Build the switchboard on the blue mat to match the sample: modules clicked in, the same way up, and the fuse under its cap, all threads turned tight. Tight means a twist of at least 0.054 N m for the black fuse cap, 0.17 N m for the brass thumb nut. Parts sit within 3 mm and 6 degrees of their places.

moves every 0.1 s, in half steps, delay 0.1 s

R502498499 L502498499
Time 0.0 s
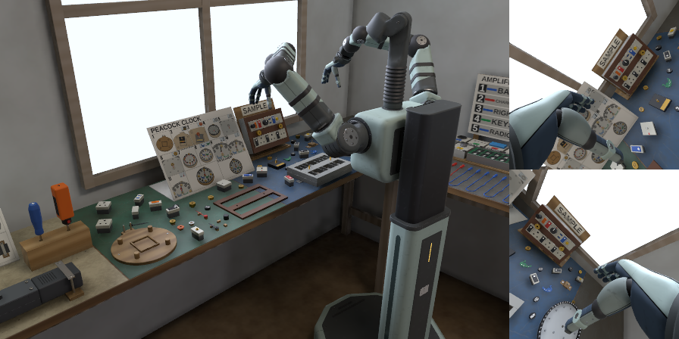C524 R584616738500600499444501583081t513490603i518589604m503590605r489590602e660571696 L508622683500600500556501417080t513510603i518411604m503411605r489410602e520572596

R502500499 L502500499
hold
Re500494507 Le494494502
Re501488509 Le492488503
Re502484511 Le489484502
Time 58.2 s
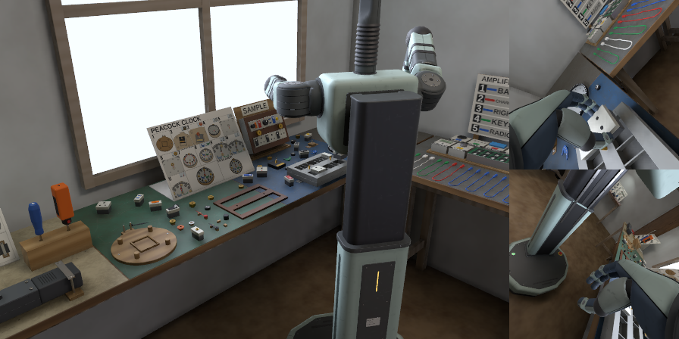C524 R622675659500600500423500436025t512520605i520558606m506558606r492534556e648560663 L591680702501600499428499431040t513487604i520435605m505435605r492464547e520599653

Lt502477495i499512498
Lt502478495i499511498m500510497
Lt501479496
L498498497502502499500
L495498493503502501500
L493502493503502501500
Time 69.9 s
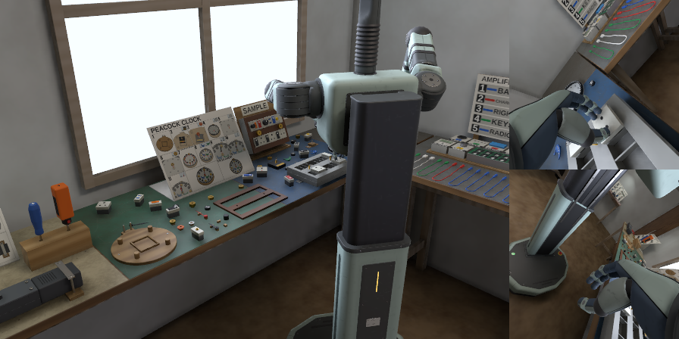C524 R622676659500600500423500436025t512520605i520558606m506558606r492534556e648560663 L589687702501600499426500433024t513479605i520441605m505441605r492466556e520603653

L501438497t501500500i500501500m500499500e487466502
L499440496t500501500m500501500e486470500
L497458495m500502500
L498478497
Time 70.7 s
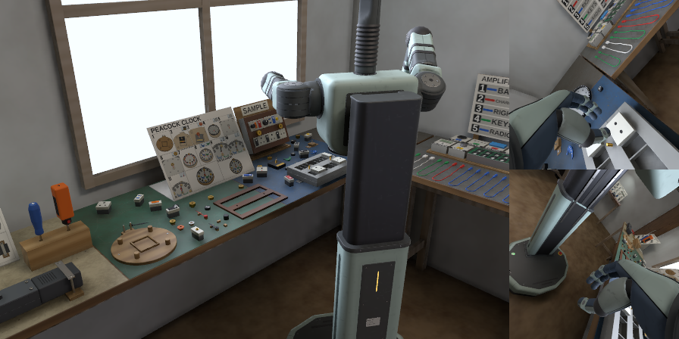C524 R622676659500600500423500436025t512520605i520558606m506558606r492534556e648560663 L589675702501600499426500432024t513479605i520442605m505442606r492466556e517595653

B500500506
B501500516
B502501529
B503501540
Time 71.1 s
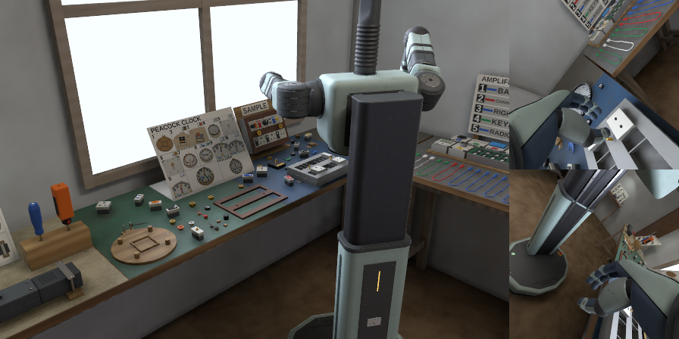C524 R618676661500600500426500433025t512520605i520558606m506558606r492534556e644560666 L584675702501600499429500429024t513479604i520442605m505442606r492466556e513596650

B503501550
B504501559
B505501566
B505501572
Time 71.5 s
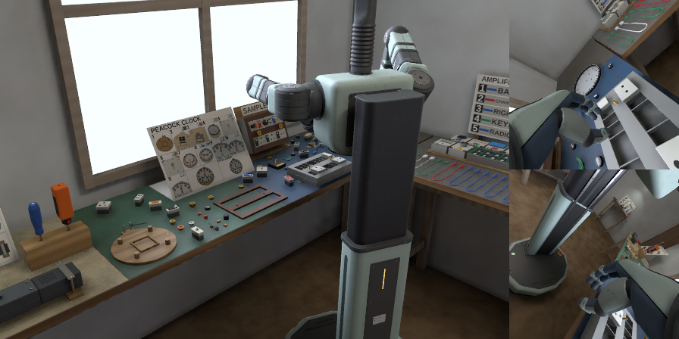C524 R601676667500600500438500421025t512520605i520558606m506558606r492534556e626560676 L561675702501600499442500418024t513479604i520442605m505442606r492466556e500596639

B505501576
B505501579
B505502580
B505502579
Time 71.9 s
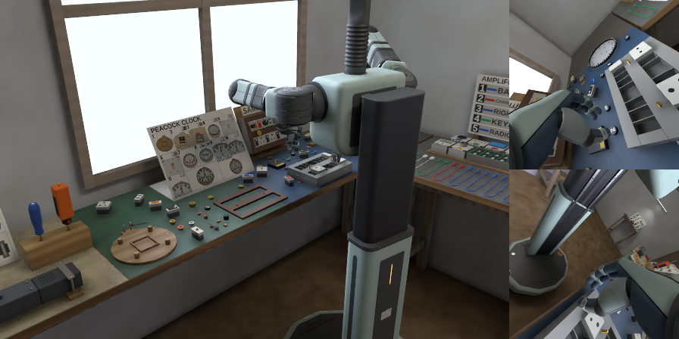C524 R578676670500600500458500409025t512520605i520558606m506558606r492534556e600560685 L530675695502600500463500407024t513479604i520442605m505442606r492466556e486596619

B505501576
B505501570
B504501563
B504501555
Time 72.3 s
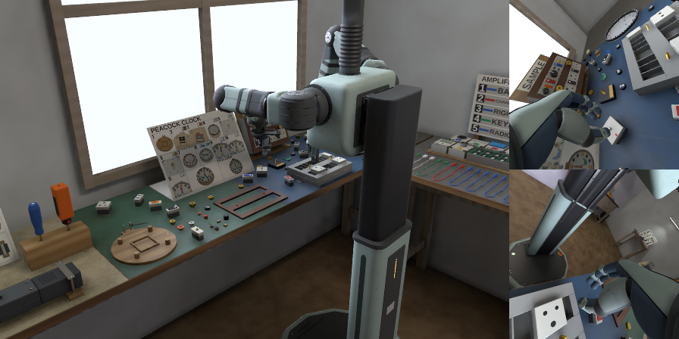C524 R556676668500600500478500402025t512520605i520558606m506558606r492534556e575560688 L505675682502600500483500401024t513479604i520442605m505442606r492466556e478596599

L501498497 B503501546
B502501535
B501500523
B501500511
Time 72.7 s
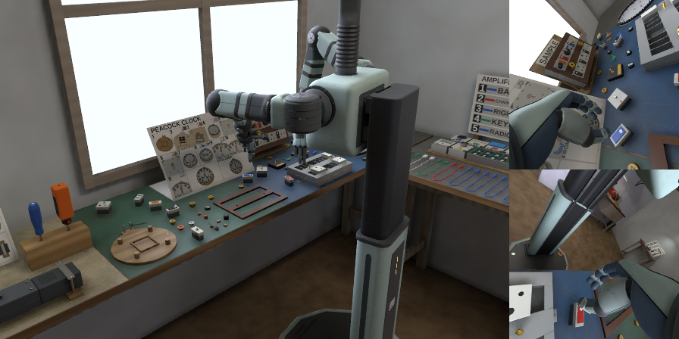C524 R545676665500600500489500401025t512520605i520558606m506558606r492534556e562560687 L492675674502600500494500400024t513479604i520442605m505442606r492466556e475595588

hold
hold
hold
hold
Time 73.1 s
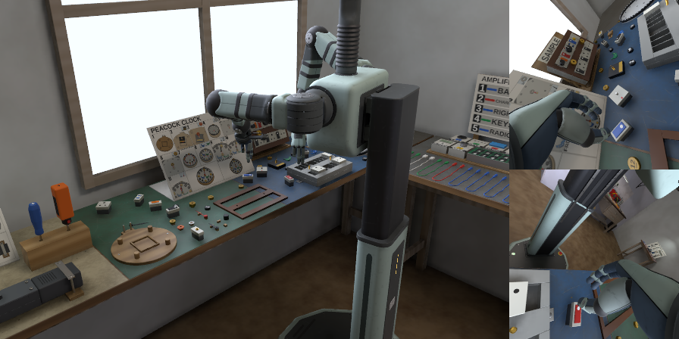C524 R545676665500600500489500401025t512520605i520558606m506558606r492534556e561560687 L492675673502600500494500400024t513479604i520442605m505442606r492466556e475595588

R492498498500514500500 L494498480500504500500t500501500i500499500m500499500
R481498501500530500500t500497500i500503500m500504500 L484498460500508500500t500504500i500496500m500496500
R467496506500554500500t500495500i500505500m500506500 L471496430500514500500t500505500i500495500m500495499
R456496506500574500500 L463496404502520499500m500496500
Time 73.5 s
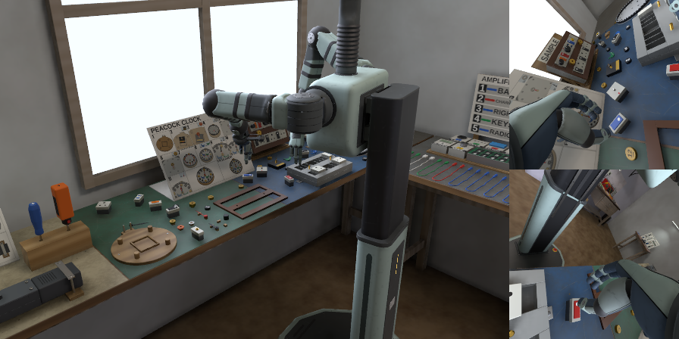C524 R541676666500600500468500405030t512518605i520561606m506561606r492534556e566561689 L489675666501600500488500401030t512482605i520439605m505439605r492466556e470594581

R447496508500588500500 L456498387500522500500e456488401
R444496510500596500500 L453498379500524500500m500499500e462490395
R442496511501598502500 L452500378500526500500t500501500e471490394
R442496511501598502500 L450500379500526500500
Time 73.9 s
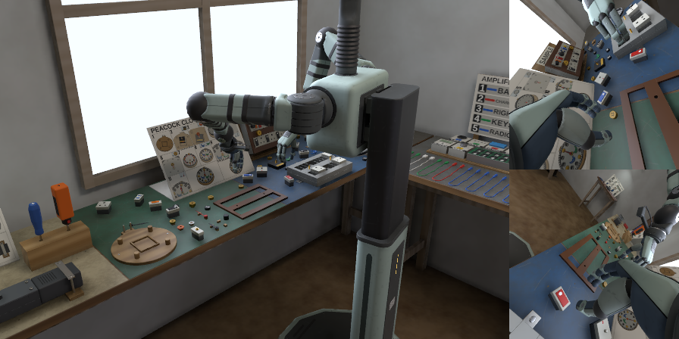C524 R529675669500600500415500447035t512516605i520563606m506564606r492534556e573563694 L479675641501600500471501404034t512484604i520437605m505437605r492466556e462591558

R444498510500598500500 L450500379500526500500
R445498509500594500500 L453498382500526500500
R450500508501586502500e447504476 L458500393500522500500
R454500507501576502500e452510480 L462500407500520500500
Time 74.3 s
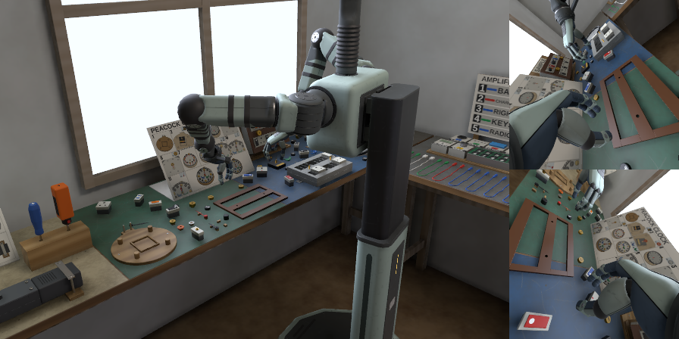C524 R517675671501600500401501513035t512516605i520563606m506564606r492534556e565563690 L469675617501600501454501411035t512484604i520437605m505437605r492466556e461587539

R460500508500570500500e436508464 L467498413498518501500
R461500510500570500500e416504441 L468498415498518501500
R460502508500570500500 L468500415500518500500
R455508509500576500500 L464504408500520500500
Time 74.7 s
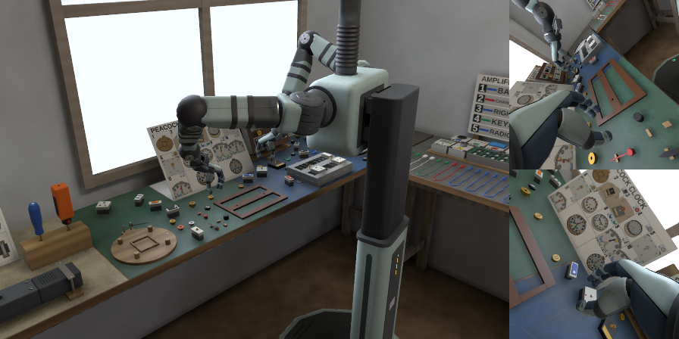C524 R508675673500600499420500560035t512516605i520563606m506564606r492534556e550565680 L462675598500600501443501418035t512484604i520437605m505437605r492466556e463585527

R451522510502586499500 L458510397498522501500e509498464
R447534512502592499500 L458522397498522501500
R447542512502592499500 L464540406498520501500
R459542511500580500500 L471546426498516501500
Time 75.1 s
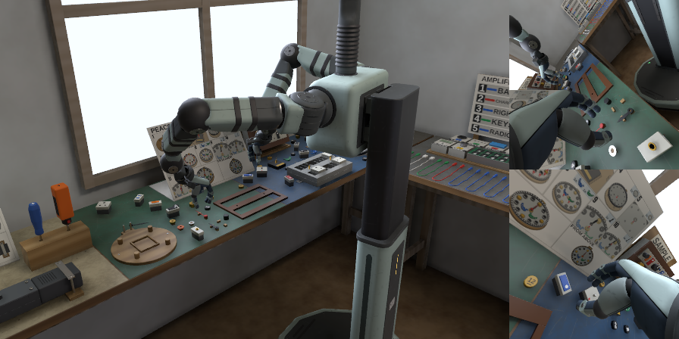C524 R497682676500600500472500596035t512516605i520563606m506564606r492534556e534578665 L453680577500600501431501428035t512484604i520437605m505437605r492466556e465585521

R473532507500558500500 L482538449498512501500
R486518505500534500500 L492524471498508501500
R497506502500514500500 L499510488
L503500498500500500500
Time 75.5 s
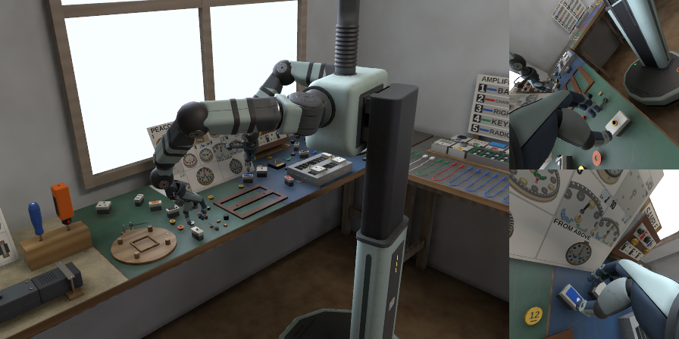C524 R492686676500600500501500600035t512516605i520563606m506564606r492534556e530587659 L450687569500600500426500433035t512484604i520437605m505437605r492466556e464587522

hold
hold
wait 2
R504498502 L504498502
hold
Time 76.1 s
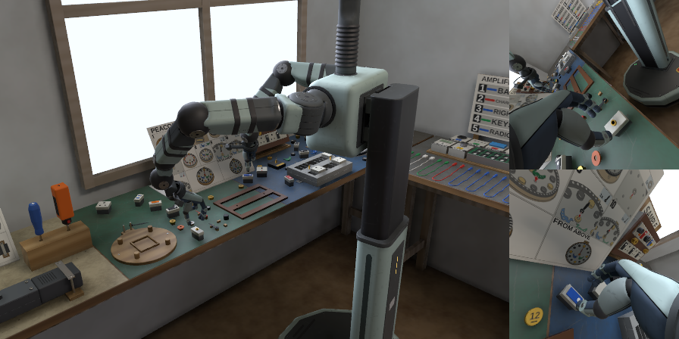C524 R492686677500600500501500600035t512516605i520563606m506564606r492534556e530587659 L450686570500600500426500432035t512484604i520437605m505437605r492466556e464587522

L504498502
hold
hold
R503504498
R502512496500498500500
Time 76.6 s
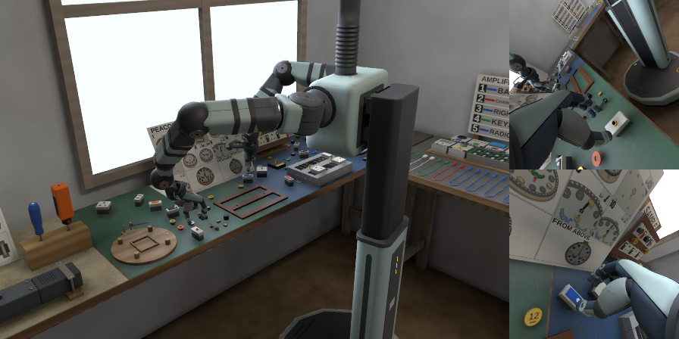C524 R492687677500600500501500600035t512516605i520563606m506564606r492534556e530587659 L450686570500600500426500432035t512484604i520437605m505437605r492466556e464587523

R503520493
R502524492500498500500
R501526494
R501526497
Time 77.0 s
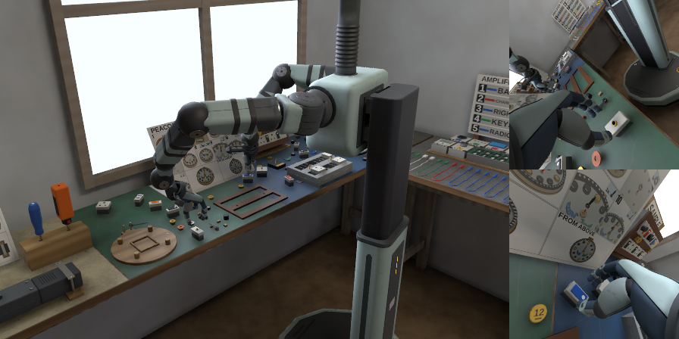C524 R492691675501600500499500600035t512516605i520563606m506564606r492534556e529592657 L450686570500600500426500432035t512484604i520437605m505437605r492466556e464587523

R504522499
R504516499
R503508501
hold
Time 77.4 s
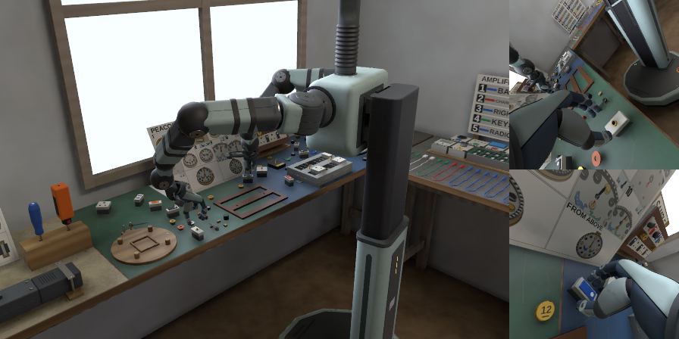C524 R492695675501600500499500600035t512516605i520563606m506564606r492534556e528595656 L450686570500600500426500432035t512484604i520437605m505437605r492466556e464587523

hold
Rt501504500i500496500m500498500
Rt501507500i500493500m500494500
Ri500493500m500491500
Rt500506500i500492500m500494500
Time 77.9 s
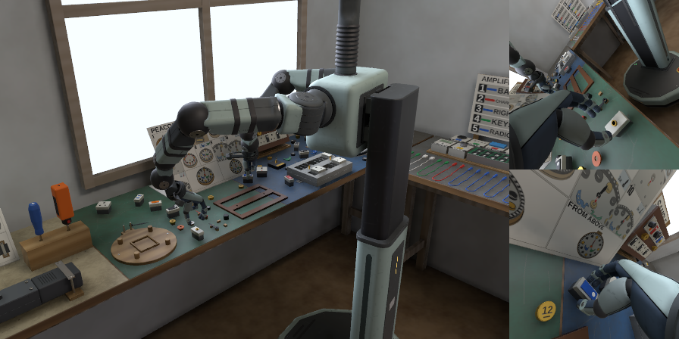C524 R492696675500600500499500600024t513521605i520557606m506558606r492534556e528595656 L450686570500600500426500432035t512484604i520437605m505437605r492466556e464587523

Rt500505500m500494500
Rt500501499i500497499m500499499
Rt501513496i499492497m499493497r500500499
Rt503526490i498487495m499488495r500500497
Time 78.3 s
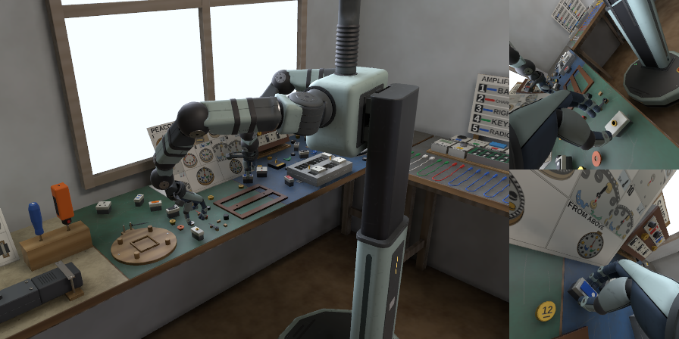C524 R492695675500600500499500600020t513522605i520554606m506555605r492534556e528595656 L450686570500600500426500432035t512484604i520437605m505437605r492466556e464587523

R503496501t504534484i497483493m499485493
R503484501
R503466501t504533484i497482493m499484493r500500498
R503436501r500500498
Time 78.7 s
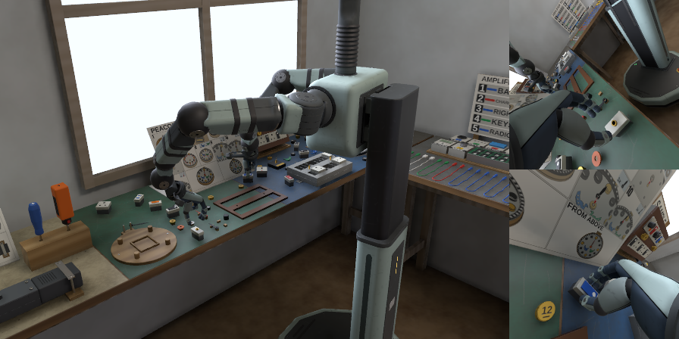C524 R492693675500600500499500600016t513525604i520553605m505554605r492534553e529592657 L450687570500600500426500432035t512484604i520437605m505437605r492466556e464587523

R506414501500498500500t504532485r500500498
R504420499t504530486i497483493m500485493r500500498
R504444499t503528488i497484494m500486494r500500498
R503472501t503526489i497485494m500487494r500501498
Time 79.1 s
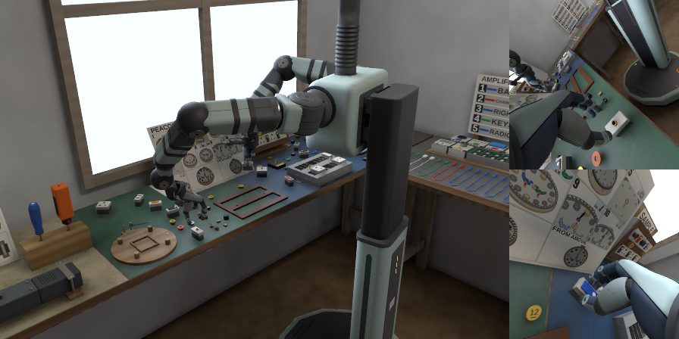C524 R492677675500600500499500600016t513525604i520553605m504553605r492534550e531579659 L450686570500600500426500432035t512484604i520437605m505437605r492466556e464587523

R501490502t503525490i498485495m500488495r500501498
Rt503524490i499486495
Rr500501499
R506496501t502523491m500489495r500501499
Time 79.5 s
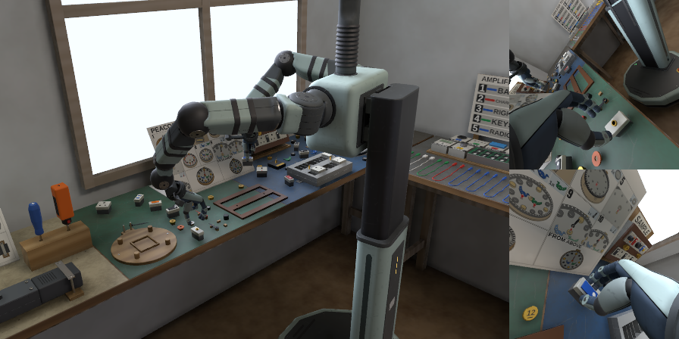C524 R492676675500600500499500600017t513524604i520553606m504554605r492535548e531578660 L450687570500600500426500432035t512484604i520437605m505437605r492466556e464587523

R515484504500492500500
R527466511501480502500t502525490i497485495m500488495
R549440522499462503500e553428556
R570422532498446501500e585410577
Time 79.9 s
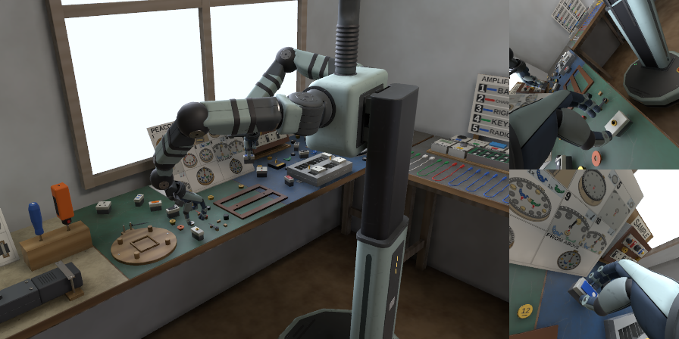C524 R495671677500600500488500599017t513524604i520553606m505554605r492536547e537569666 L450687570500600500426500432035t512484604i520437605m505437605r492466556e464587523

R591428540500430500500e618414594
R602446542500422500500e649432599
R595470536500426500500e654452586
R583490533500436500500t503524491i498486495e645472563
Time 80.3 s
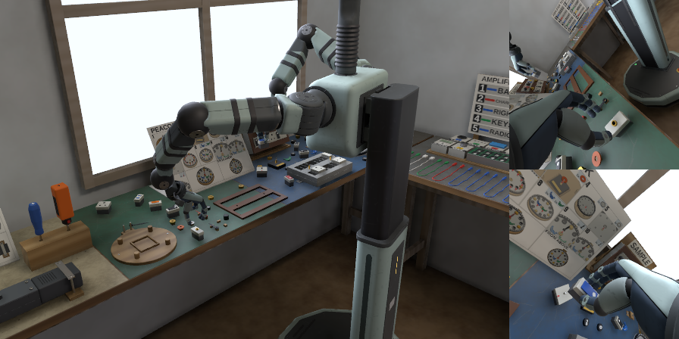C524 R514658685500600500441500581017t512524604i520553606m505554605r492536547e566554685 L450686570500600500426500432035t512484604i520437605m505437605r492466556e464587523

R578498531499440498500e647486547
R575500531499440498500t503523491m500489495e649500536
R575498531500438500500e636506521
R576498533501438502500e618508506
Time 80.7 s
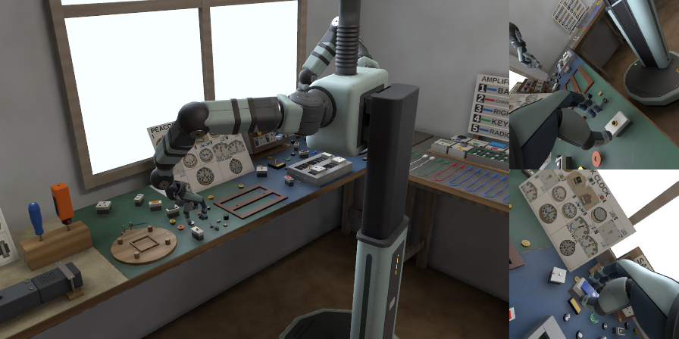C524 R530658691501600499412501548017t513524604i520553606m505554605r492536547e596552693 L450687570500600500426500432035t512484604i520437605m505437605r492466556e464588523

R584500537501432502500t502525491m500488495e611512499
R602504542500418500500e594512491
R612516546500408500500e541504493
R609538546500412500500e501518509
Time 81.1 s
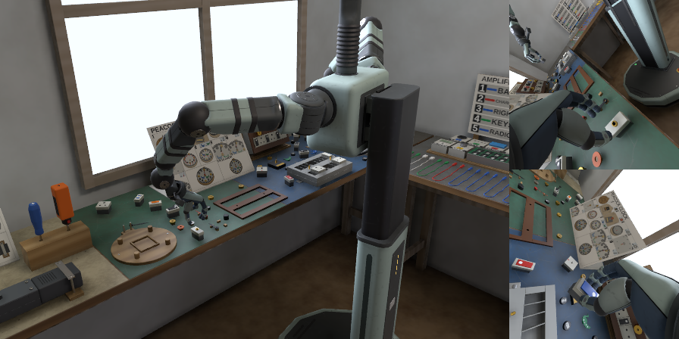C524 R549658699499600499400499495017t512524604i520553606m506554605r492536547e615554692 L450686570500600500426500432035t512484604i520437605m505437605r492466556e464588523

R597560542500422500500t503523491i498487495m499489495
R582582534500434500500
R566586525500448500500t503522492i498488496m499490496
R547568516500464500500t503524491i498487495m499489495
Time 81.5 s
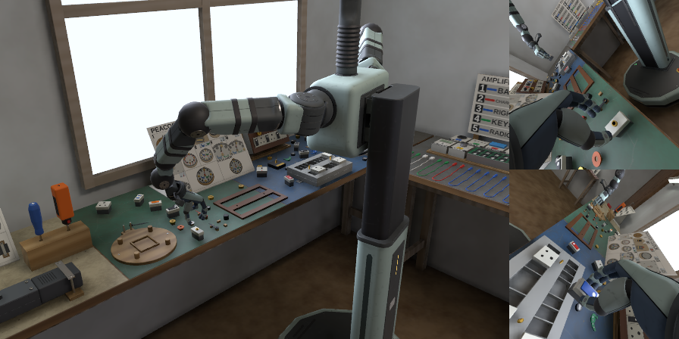C524 R568672708499600499417499444017t512524604i520553605m506553605r492536547e611566698 L450686570500600500426500432035t512484604i520437605m505437605r492466556e464588523

R527540508500480500500
R513516501502492499500
hold
Rt504525490
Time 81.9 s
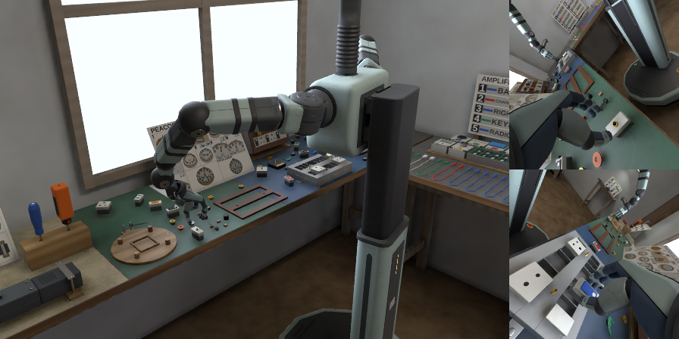C524 R573680710499600498425499434017t512524604i520553605m506553605r492536547e609571700 L450686570500600500426500432035t512484604i520437605m505437605r492466556e464588523

hold
hold
hold
R501498497t503526490i498486495m499488495
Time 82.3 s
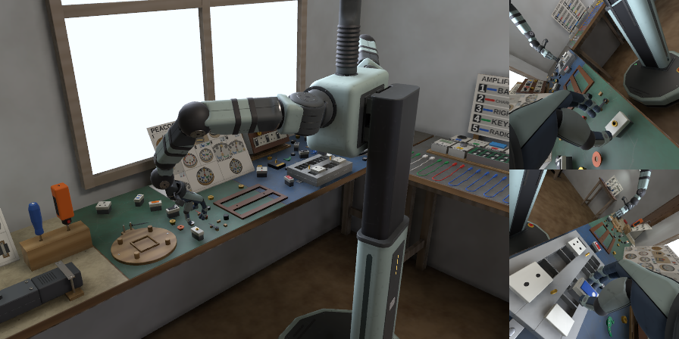C524 R573680710500600499425499434017t513524604i520553605m506553605r492536547e609571700 L450686570500600500426500432035t512484604i520437605m505437605r492466556e464588523

R499498496i498485495
hold
Rt503525490i497486495 L501500497
Rt503524491m499489495
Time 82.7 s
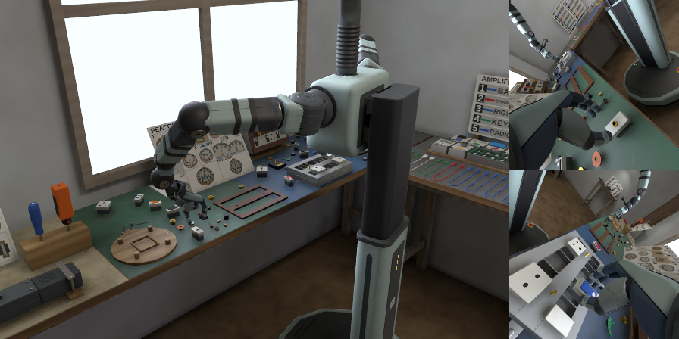C524 R573680710500600499425499434017t513524604i520553606m506553605r492536547e609571700 L450686570500600500426500432035t512484604i520437605m505437605r492466556e464588523

Rt503523491i498487495
R499500498
R496502498t503524491
R494504499500502500500
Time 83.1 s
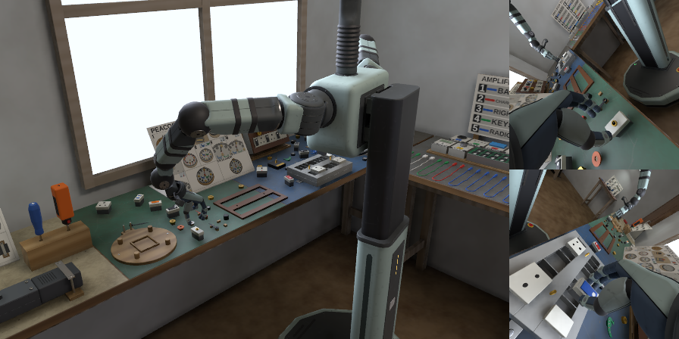C524 R573680710500600499425499434017t513524604i521553606m505553605r492536547e608571700 L450687570500600500426500432035t512484604i520437605m505437605r492466556e464588523

R494508499
R496512498
R499516498
R502516499
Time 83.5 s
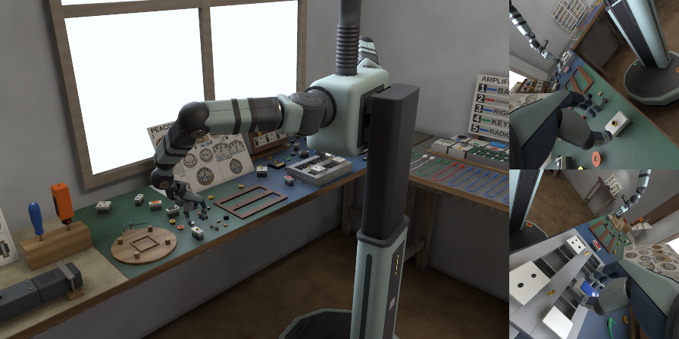C524 R571682710500600498425499434017t513524604i521553606m505553605r492536547e608574701 L450687570500600500426500432035t512484604i520437605m505437605r492466556e464588523

R502514499
R502508499
hold
hold
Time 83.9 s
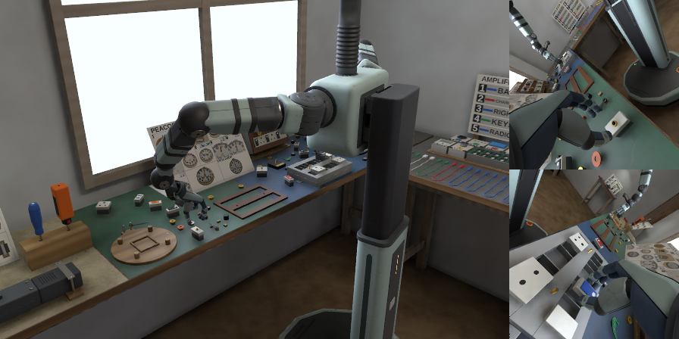C524 R571685710500600499425499434017t513524604i521553606m505553605r492536547e607575702 L450687570500600500426500432035t512484604i520437605m505437605r492466556e464588523

R501502497
R501506497502500499500
R502508499
R502506499
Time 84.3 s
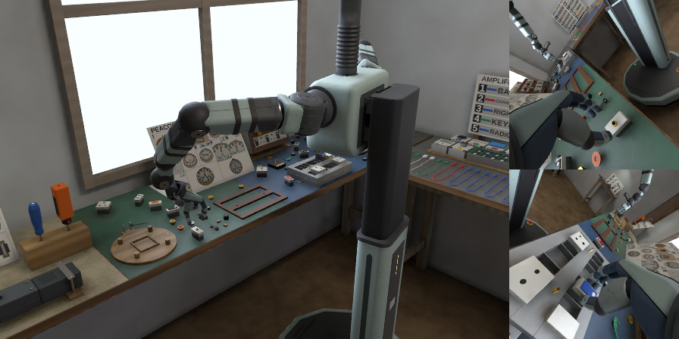C524 R571686710500600499425500434017t513524604i521553606m505553605r492536547e607576702 L450687570500600500426500432035t512484604i520437605m505437605r492466556e464588523

hold
hold
hold
R501502497
R501508497
